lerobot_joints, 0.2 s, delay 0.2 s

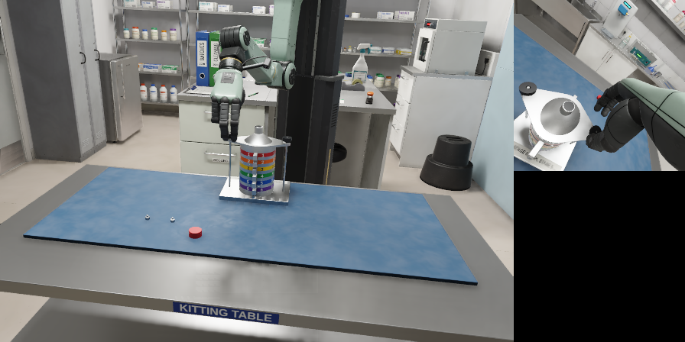R joints -8 -2 121 13 -84 -19, 517 123 199, 0 0 -100, 87 49 0, 51, tips 19 19 149, 31 89 150, 8 89 150, -13 48 80. Torso joints 838. Base. Camera 1317 778 510, -75 -53 -38, -59 81 4
{"j1.pos": -7.8, "j2.pos": -1.5, "j3.pos": 120.7, "j4.pos": 12.8, "j5.pos": -84.3, "j6.pos": -18.9, "grip.pos": 44, "thumb_x.pos": 18.9, "thumb_y.pos": 19.0, "thumb_z.pos": 149.2, "index_x.pos": 31.0, "index_y.pos": 88.7, "index_z.pos": 150.1, "middle_x.pos": 8.2, "middle_y.pos": 88.9, "middle_z.pos": 149.6, "ring_x.pos": -13.2, "ring_y.pos": 48.1, "ring_z.pos": 79.5, "t1.pos": 838.1, "forward.pos": 0.0, "left.pos": 0.0, "turn_left.pos": 0.0}

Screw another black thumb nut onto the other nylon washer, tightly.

{"j1.pos": -9.3, "j2.pos": 2.2, "j3.pos": 116.5, "j4.pos": 12.0, "j5.pos": -83.5, "j6.pos": -17.6, "grip.pos": 39, "thumb_x.pos": 21.2, "thumb_y.pos": 24.6, "thumb_z.pos": 148.3, "index_x.pos": 31.0, "index_y.pos": 88.3, "index_z.pos": 150.0, "middle_x.pos": 8.2, "middle_y.pos": 88.3, "middle_z.pos": 149.6, "ring_x.pos": -13.3, "ring_y.pos": 48.1, "ring_z.pos": 79.6, "t1.pos": 838.1, "forward.pos": 0.1, "left.pos": 0.0, "turn_left.pos": 0.0}
